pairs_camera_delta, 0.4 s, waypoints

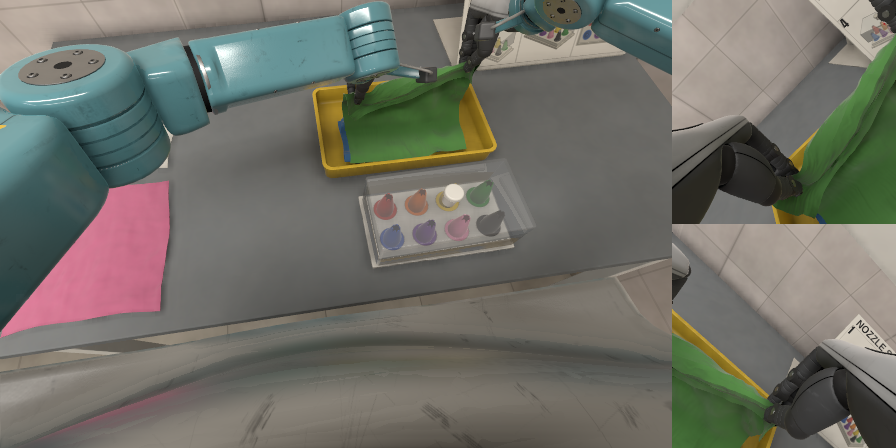R 225 -282 551, -1 34 94, -14 -93 33, 0, tips 16 34 124, 22 46 124, 5 44 124. L 39 -238 588, -1 33 94, 9 94 -33, 0, tips 16 -38 125, 21 -50 126, 5 -48 125. Base. Head -9 66. Camera 546, 0 -41 -91

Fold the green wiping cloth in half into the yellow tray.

R: position x=-1 y=-1 z=+23 rotation rx=-0.6 ry=+0.0 rz=+0.0 thumb thumb_x=+2 thumb_y=+30 thumb_z=-14 index index_x=-4 index_y=-20 index_z=-11 middle middle_x=+1 middle_y=-7 middle_z=-5 | L: position x=-1 y=-1 z=+23 rotation rx=+0.3 ry=+0.6 rz=+1.2 thumb thumb_x=+4 thumb_y=-35 thumb_z=-18 index index_x=-3 index_y=+23 index_z=-12 middle middle_x=+0 middle_y=+11 middle_z=-7 | base forward=+0 left=+0 turn_left=+0.0 | head pan=-0.1 tilt=+0.0
